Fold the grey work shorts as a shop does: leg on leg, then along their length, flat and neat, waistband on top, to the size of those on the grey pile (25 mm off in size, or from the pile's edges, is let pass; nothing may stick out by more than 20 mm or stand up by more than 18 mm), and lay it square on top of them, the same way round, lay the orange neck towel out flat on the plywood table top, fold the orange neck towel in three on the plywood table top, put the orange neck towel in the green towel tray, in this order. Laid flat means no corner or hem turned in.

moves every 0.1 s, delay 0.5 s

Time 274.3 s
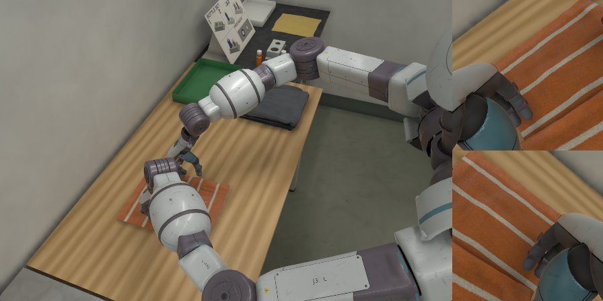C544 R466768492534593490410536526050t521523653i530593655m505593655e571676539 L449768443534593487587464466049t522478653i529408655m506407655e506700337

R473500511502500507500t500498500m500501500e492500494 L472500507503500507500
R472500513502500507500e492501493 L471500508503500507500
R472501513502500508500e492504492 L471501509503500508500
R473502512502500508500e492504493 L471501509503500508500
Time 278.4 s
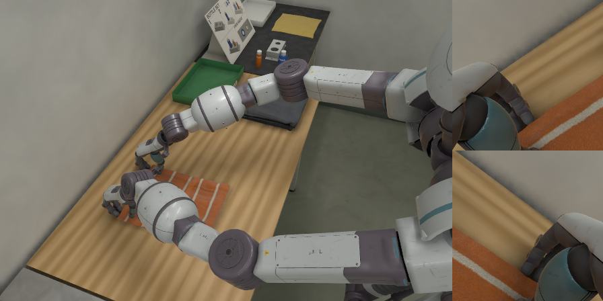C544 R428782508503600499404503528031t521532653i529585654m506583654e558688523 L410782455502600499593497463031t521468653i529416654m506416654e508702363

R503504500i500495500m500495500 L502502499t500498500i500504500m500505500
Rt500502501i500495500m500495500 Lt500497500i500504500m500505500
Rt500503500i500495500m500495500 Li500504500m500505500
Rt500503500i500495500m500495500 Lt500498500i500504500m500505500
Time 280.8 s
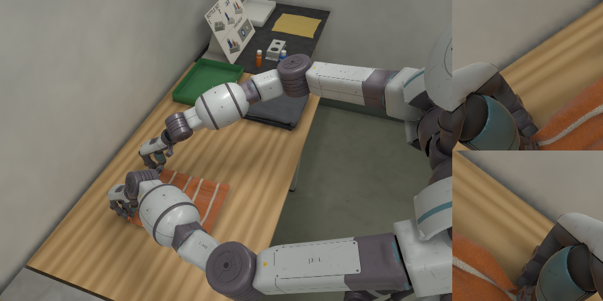C544 R432779507503600499404503528000t521546653i529563655m506560654e561686527 L414779454502600499593498463000t521457654i528435655m505437656e508703356

hold
hold
hold
L500501500
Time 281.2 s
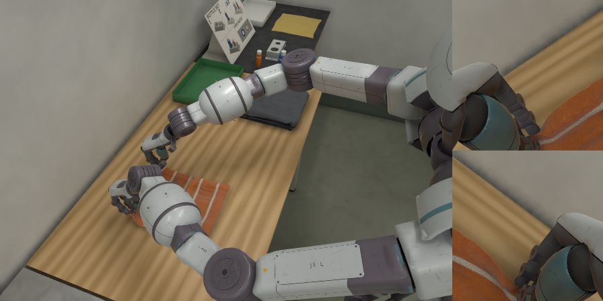C544 R435773506502600499404502528000t521547653i532562655m507559654e564682531 L416773453502600499593498463000t522456654i531436655m505437656e506701350

hold
R502498499 L502499499
R505494498500500501500 L505495499500500501500
R507491498501500502500e507493508 L507491498
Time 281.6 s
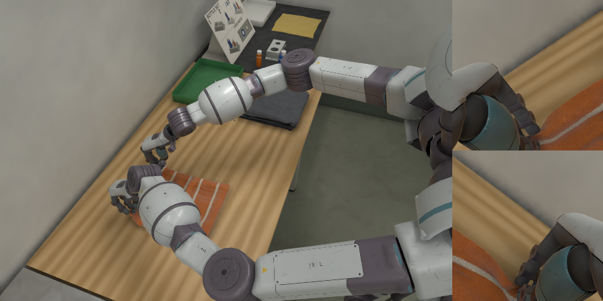C544 R435773506503600499404503528000t522547653i532563655m507559654e564682531 L416773453502600499593498463000t522456654i531436655m505437656e506701350

R509490498501500502500 L508490497501500501500
R509489497 L509489496501500502500
R510489496500500502500 L510490496501500502500
R511488496 L512489497501500502500
R513488496501500502500 L513488495
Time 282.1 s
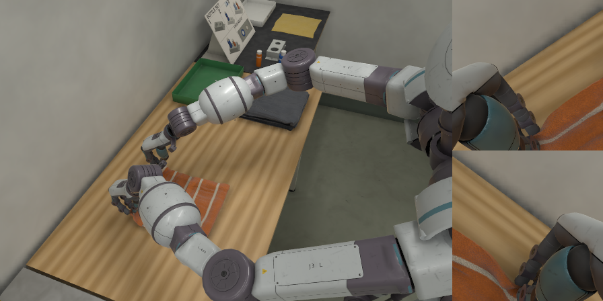C544 R436772505502600499404502528000t522547653i532563655m507559654e566681533 L417771453501600499593498463000t522456654i531435655m505437656e506701348

R514488495501500502500 L515488495501500502500
R516488494501500503500 L515488495501500502500e499498481
R518488494500500503500e515495512 L517489494501500503500e500498480
R519488494501500503500e516494512 L518488493501500503500
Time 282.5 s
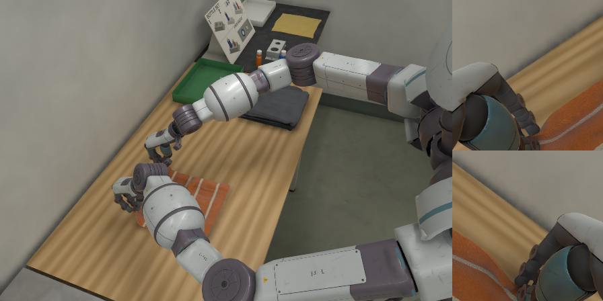C544 R439768504499600500404499528000t522547653i532563655m507559654e568680536 L421767452499600500593501463000t522456654i531435655m505437656e506701343

R520487493501500504500e517495511 L521488493501500503500
R523490491501500504500e518499511 L523490492501500503500
R524490492501500504500e520499512 L524489492502501504500
R524490491501500504500e519499511 L524490491502500504500
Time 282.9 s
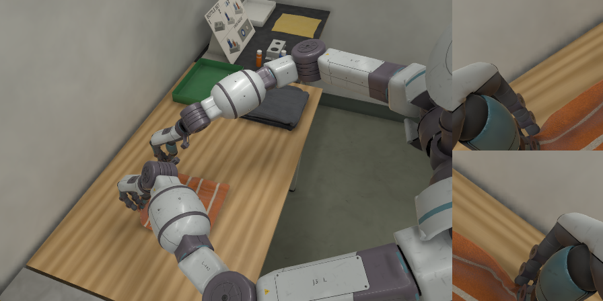C544 R444763502496600502404495528000t522547653i532563655m507559654e574678540 L426762450496600502593505464000t522456654i531435655m505437656e506701336

R524493491501500504500e519500510 L524493491501500504500
R525496490501500504500e519502509 L525496491501500504500
R525501490501500504500e519505508 L525501491502500504500
R525503491501500505500e519506507 L525504492502500504500
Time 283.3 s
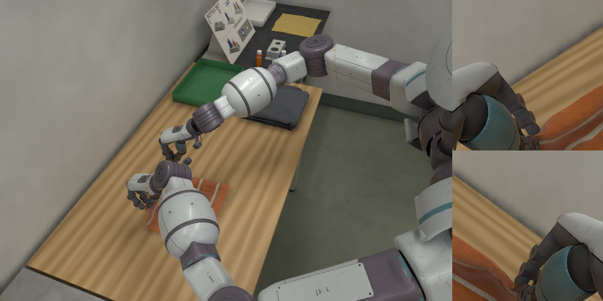C544 R453757499490599503405489528000t521547653i532563655m507559654e581676545 L434757447490599504593510464000t522456654i531435655m505437656e507701327

R525507491501500505500e518507506 L524507492502500504500
R525510491502500505500e517508505 L524509491502500505500
R524512491502500505500 L524512491502500505500
R523512492501500505500 L523513492501500505500
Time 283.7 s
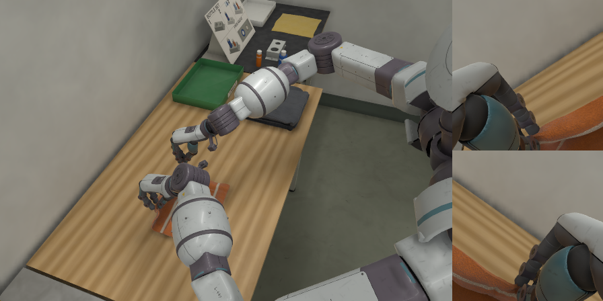C544 R462754496484599505405483528000t521547653i532563655m507559654e589677550 L444754443484598506592517464000t522456654i531435655m505437656e509704319

R522513492501500504500 L522513493501500504500
R521513492501500504500 L521512493502500504500
R520513493502500504500 L519512493502500504500e511510488
R519512493501500504500 L518513493501500504500e510509490
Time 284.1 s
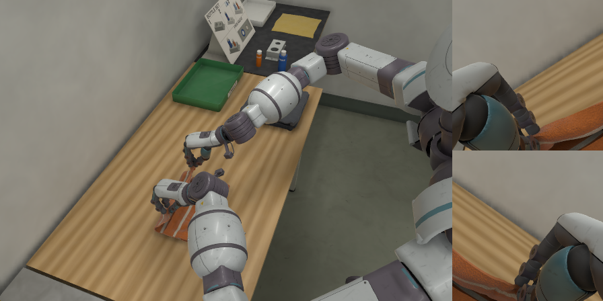C544 R474757492476597507407474527000t521547653i532563655m507559653e598681552 L455757440476597510590526465000t522456654i531435655m505437656e515710310

R517512494501500504500 L517512494501500504500e510509492
R515512495501500504500 L516513494501500503500e511510492
R514513495501500503500 L514512495501500503500e510509493
R513512495501500503500 L512511496501500503500e509509494
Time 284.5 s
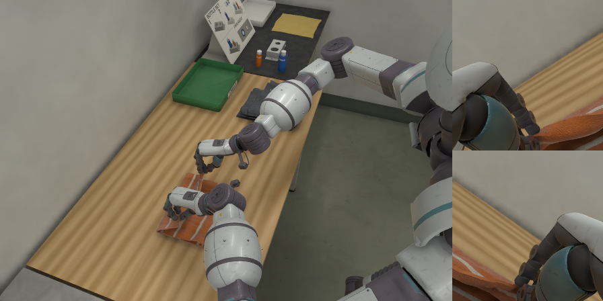C544 R481761489470595509409469527000t521547653i532563655m507559653e603684553 L462761437471595512588531465000t522456654i531435655m505437656e519714306

R511510495 L511511496501500502500e508508495
R511510496501500502500 L510510497501500502500e507507495
R509508497501500502500 L509508497501500502500
R508509497501500502500 L508508498501500502500
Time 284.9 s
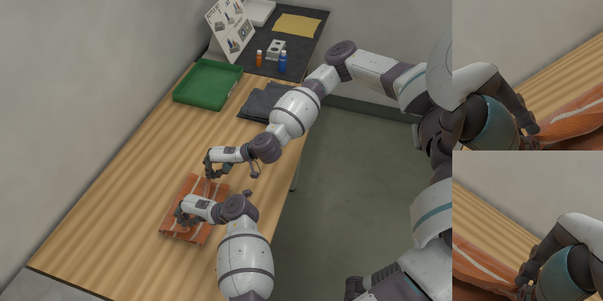C544 R488766487465593510411463527000t521547653i532563655m507559653e608688553 L469765435466593514587537466000t522456654i531435655m505437656e523718302

R504505498 L505505498
hold
hold
hold
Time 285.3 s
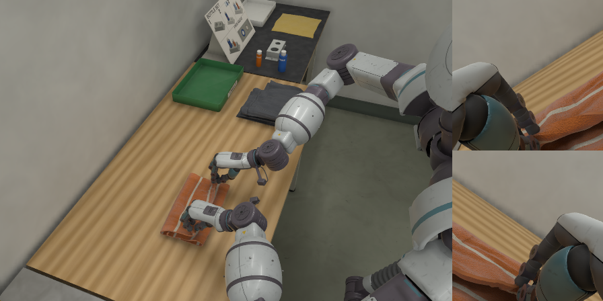C544 R493770485461591511412460526000t521547653i532563655m507559653e610691553 L474770433462591515585540467000t522456654i531435655m505437656e527721300

hold
R498498501 L496498502500500499500
R494496502499500499500 L491495503499500498500
R490493504499500497500e493491501 L487492505499500498500
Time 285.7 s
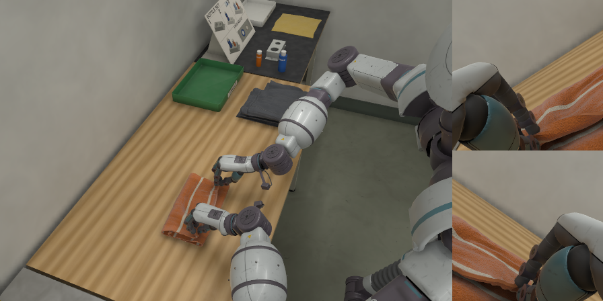C544 R495772484460591512413458526000t521547653i532563655m507559653e611693553 L476772432461591516584542467000t522456654i531435655m505437656e529723299

R487492505499500496500e491489501 L484491506499500497500
R485491505499500496500e491490501 L481490507499500496500
R485492505498500496500e491492500 L479490506498500496500
R484492505499500496500 L480491507498500496500
R483491506499500496500 L479490507498500496500
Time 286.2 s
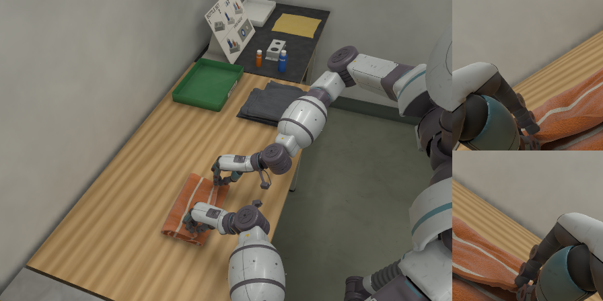C544 R494771484461591512413459526000t521547653i532563655m507559653e610691553 L474771433462591515585541467000t522456654i531435655m505437656e527722300

R484494505499500496500 L480492507499500497500e488489510
R485495505499500497500 L481493506499500497500
R488496504499500498500 L485495505
R491495503499500498500 L488495504500500498500
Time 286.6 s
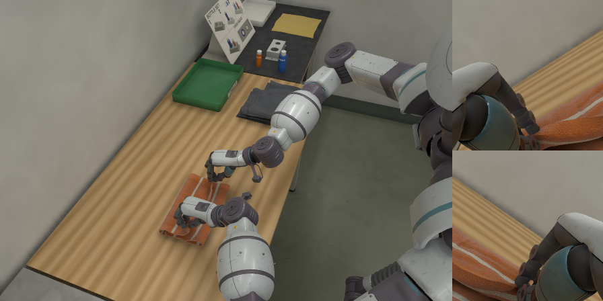C544 R488768486466593510410464527000t521547653i532563655m507559653e606688553 L466767435467593513587536466000t522456654i531435655m505437656e522717304

R495498502 L493497502500500499500
hold
hold
hold
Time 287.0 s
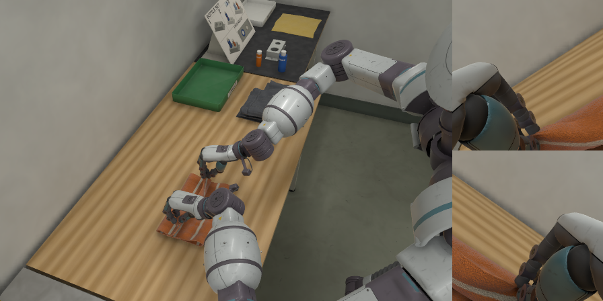C544 R482766488470595509409469527000t521548652i532563655m507559653e603686552 L459764438471595511588531465000t522456654i531435655m505437656e518714308

hold
R503501499500500501500 L503501499
R506502498 L506503498500500501500
R509503497501500502500 L510504497501500502500
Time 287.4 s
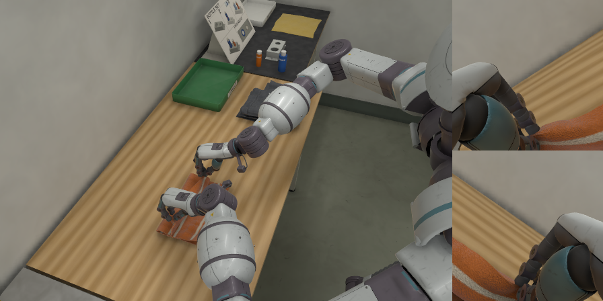C544 R480765489472596508408471527000t521548652i532563655m507559653e601685552 L456763439473596511589529465000t522456654i531435655m505437656e517713309

R510503497501500503500 L513504496501500503500
R512505496501500503500e506502501 L515506494501500503500
R514506495501500503500 L516508494501500503500
R515507495501500503500 L516509494501500503500e508506491
R515510495501500503500 L517510495501500503500e508507491
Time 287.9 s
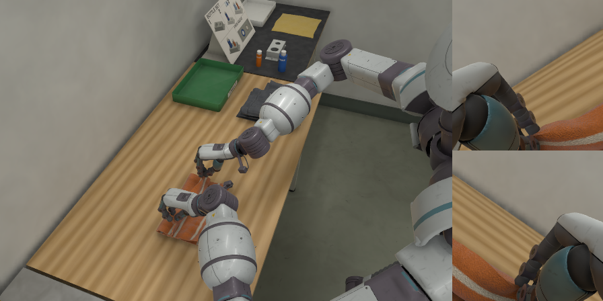C544 R481765489471595508409470527000t521548652i532563655m507559653e602686552 L457764439472595511589530465000t522456654i531435655m505437656e518713309

R514509495501500504500 L516509495501500503500e509508492
R513510495501500504500 L516510495502500503500e510510492
R512509496501500503500 L514510495502500503500
R510508496501500503500 L511510495501500503500
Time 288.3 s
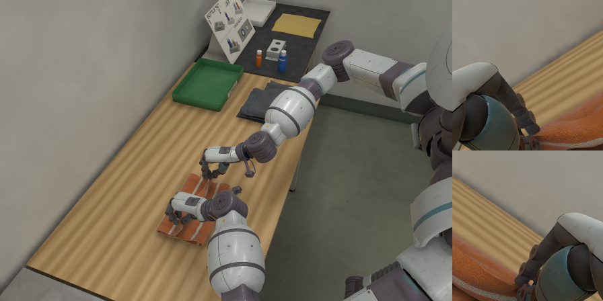C544 R485767487467594509410466527000t521548653i532563655m507559653e605687553 L463766437468594512587534466000t522456654i531435655m505437656e521716306

R507506497 L508508497
R506506498 L506506498500500502500
R503503499500500501500 L503503499
hold
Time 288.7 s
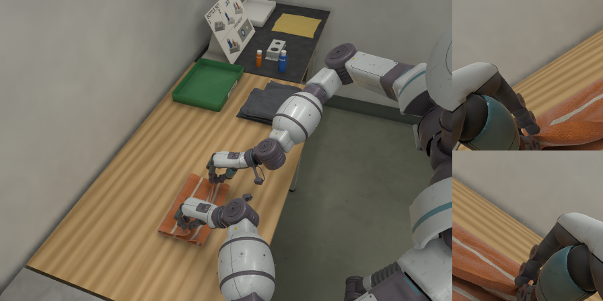C544 R491770485462592511412461526000t521548653i532563655m507559653e608690553 L469769435464592514586539466000t522456654i531435655m505437656e525720302

hold
hold
R501500500t502521492i497486494 L501500500i498516493m501510495
R502499499t501508496i498498498m499506500 L502499499t500487495i498503497m500498498
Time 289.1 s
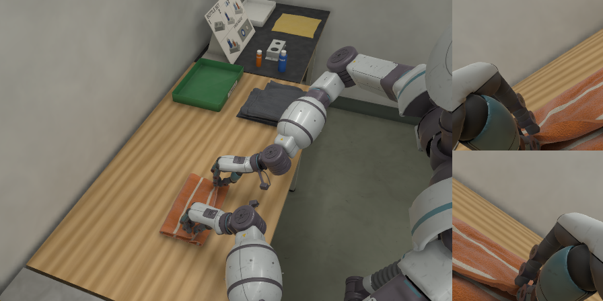C544 R495773484460591512413458526000t521548653i532563655m507559653e611693552 L473773433461591515584542466000t522456654i531435655m505437656e528723300

R502498499t500485501i499522502m499527503 L503498499t499512500i499478502m500483500
R502498499t501467502i500539502m499541503 L503498499t499530500i499467500m500461501
R502498499t501465501i499532500m500531500 L503498499t499533501i500473500m501468500
R503498499t500479500i500519498m500516498 L502498499t500520500i500482498
R503498500t500493499i500506498m500507498 L502498499m500494498
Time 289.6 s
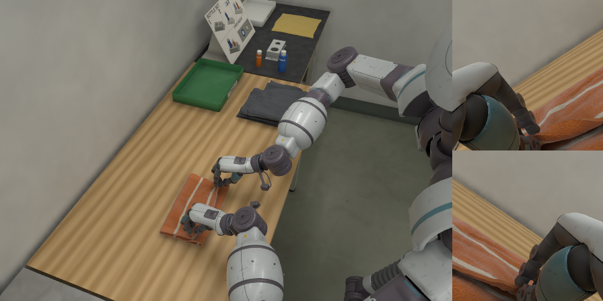C544 R495773484459591512413458526000t521548652i530563655m507559653e611693552 L473773433461591515584542466000t522456654i531435655m505437656e528723300

R503499500m500504500 L503498499m500498499
R502498499 L503498499
R502498499 L502498499
R502498499 L502498499
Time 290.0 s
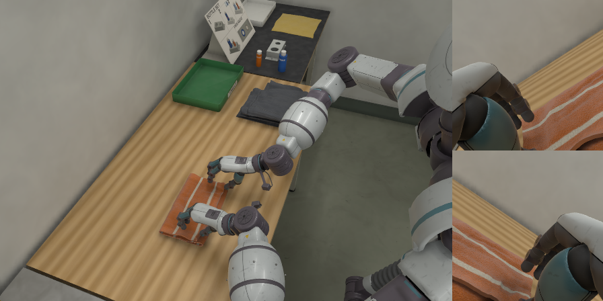C544 R496773483459591512413458526055t521521654i530596656m505595656e611693553 L474772433461591515584542466054t521479654i530406655m505403656e528723300

R503499499 L502498499
hold
hold
hold
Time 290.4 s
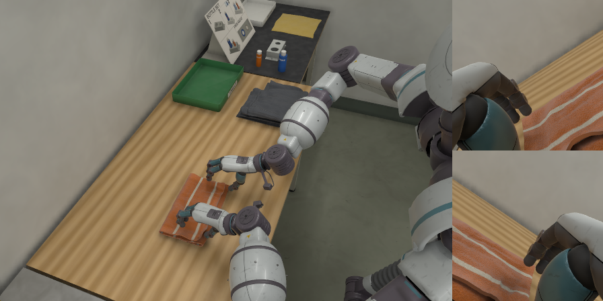C544 R497772483459591512413458526068t521514653i530602654m505602654e612693553 L476771432461591515584542466068t521486653i530398654m506398654e529723299

R500496500500500498500 L502497500500500498500
R502492499499500496500e497490503 L504493499499500496500e494492500
R502488499498500494500 L505488498498500494500
R503487498498499492500 L506486498497500493500
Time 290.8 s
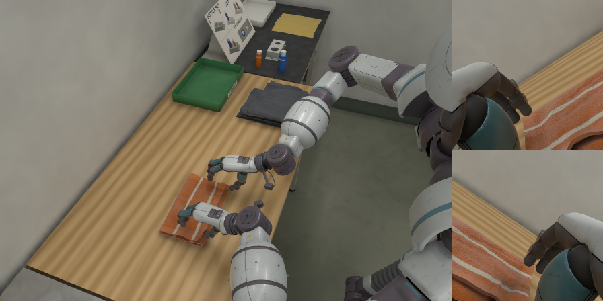C544 R498771483459591512413458526068t521514653i530602654m505602655e612692553 L476771432461591515584542466068t521486653i530398654m506398654e529723299

R504485497498499491500 L507485498496500492500
R504483498497500491500 L508484498496501491500
R504484498497500491500 L507485498496501491500
R504485498498500491500 L506485498497500492500
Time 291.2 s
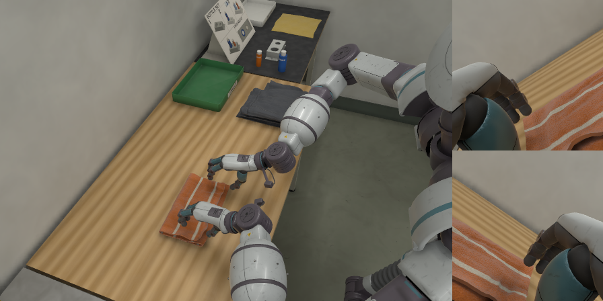C544 R498769483462592511412461526068t521514653i530602654m505602655e612691554 L477769432464592515586539466068t521486653i530398654m506398654e528722298

R503487499498499493500 L506487499497500493500
R502490499498499495500 L505490499498500494500e492490503
R501494499499500497500
R501498499 L501498500499500499500
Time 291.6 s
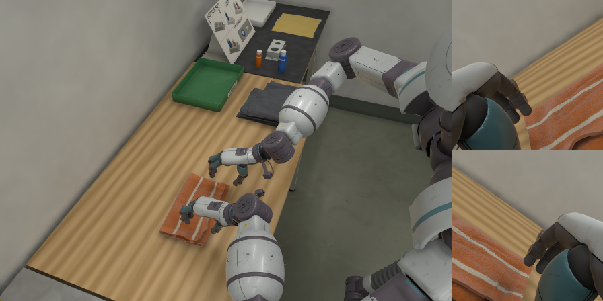C544 R501763481475597507407474527068t521514653i530602654m505602655e611684555 L481762430476597510590526464068t521486653i530398654m506398654e524716299

L500500500
hold
L499502500
L497509500500500499500
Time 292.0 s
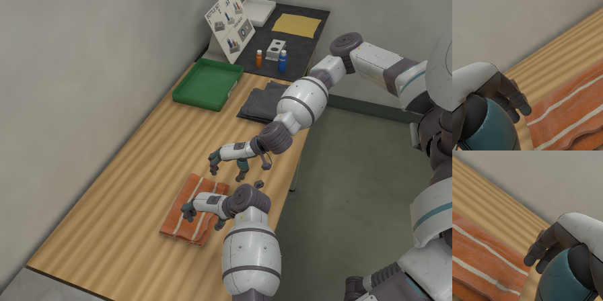C544 R502759481482598505405482527068t521514653i530602654m505602655e611681556 L483758430484598507591518463068t521486653i530398654m506398654e521714300

L496517500
L495521500499500498500
L496521500499500498500
L496520500499500498500
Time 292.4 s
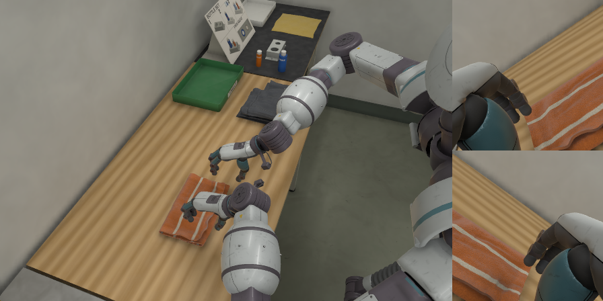C544 R502758481483598505405482527068t521514653i530602654m505602655e610681556 L483758430484598506591517463068t521486653i530398654m506398654e521713300

L498520500499500498500e502503501
L499517500e501502501
L501515499500500499500
L503514499
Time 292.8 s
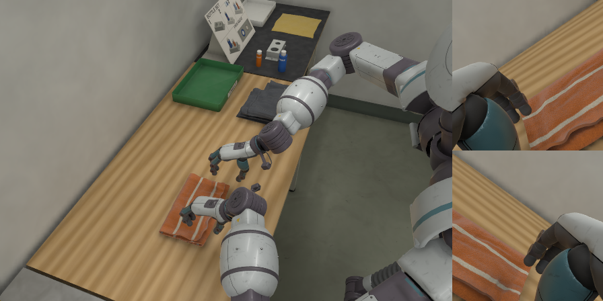C544 R502758481483598505405482527068t521514653i530602654m505602655e610681556 L482766430486599505592515463068t521486653i530398654m506398654e522715301

L504510498
L507506497
L509504496
L511502496
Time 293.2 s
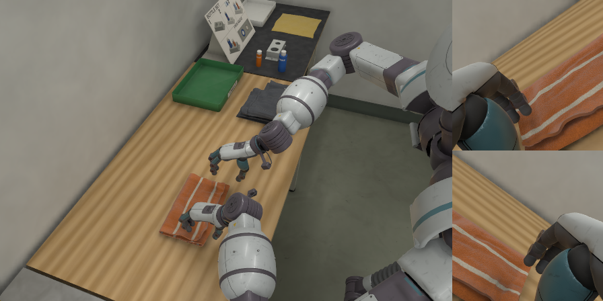C544 R502758481483598505405482527068t521514653i530602654m505602655e610681556 L481772430488599504592513463068t521486653i530398654m506398654e523716301

L511501495
L510501495
L508502496
L506504498
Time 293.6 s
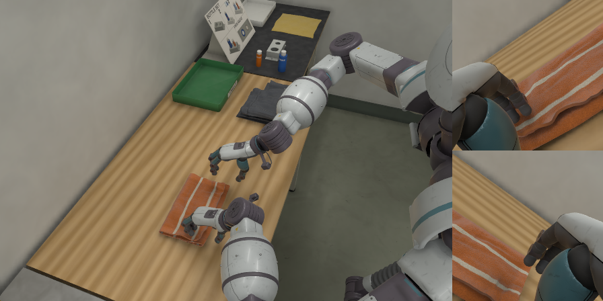C544 R502758481483598505405482527068t521514653i530602654m505602655e610681556 L484776429489599505592512463068t521486653i530398654m506398654e525719300

L505504499e500499499
L504505499
L502505499
L502506499
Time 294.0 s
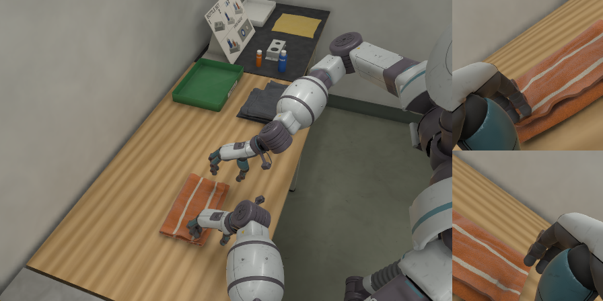C544 R502758481483598505405482527068t521514653i530602654m505602655e610681556 L488777427489599505592512463068t521486653i530398654m506398654e526720298

L501505500
hold
hold
L500500500
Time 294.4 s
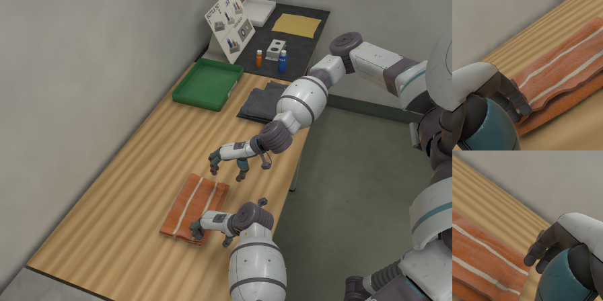C544 R502758481483598505405482527068t521514653i530602654m505602655e610681556 L489779426489599504592512463068t521486653i530398654m506398654e527720298

hold
L500499500
L500493500
L499486502
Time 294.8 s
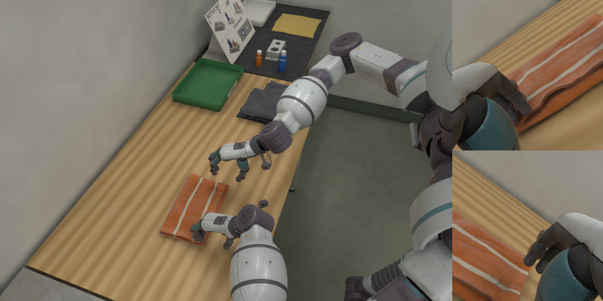C544 R502759481483598505405482527068t521514653i530602654m505602655e610681556 L490780426489599504592512463068t521486653i530398654m506398654e528721298

L498482504
L497481506
L495482509e490493509
L493483512e489493512
L492485514e490494514
L493488513
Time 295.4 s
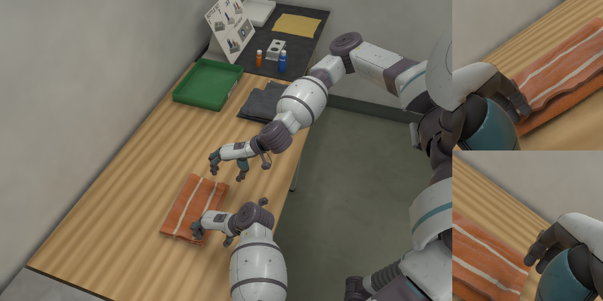C544 R502758481483598505405482527068t521514653i530602654m505602655e610681556 L490777427489599505592512463068t521486653i530398654m506398654e527720298

L495493509
hold
hold
hold
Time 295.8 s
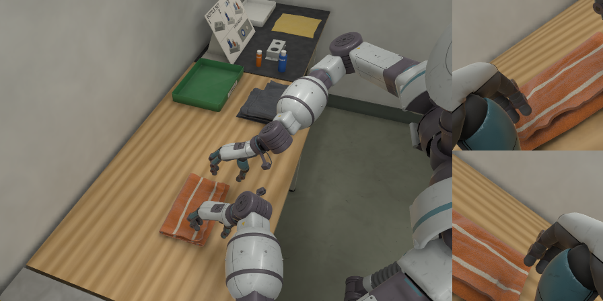C544 R502759481483598505405482527068t521514653i530602654m505602655e610681556 L487769431489599505592512463068t521486653i530398654m506398654e524718301

R497505500 L498502500
R495512500500499499500 L495504500500501501500
R493517499e492504497 L493506500
R492518499500498499500 L492507499501502501500
R492518498 L492507499
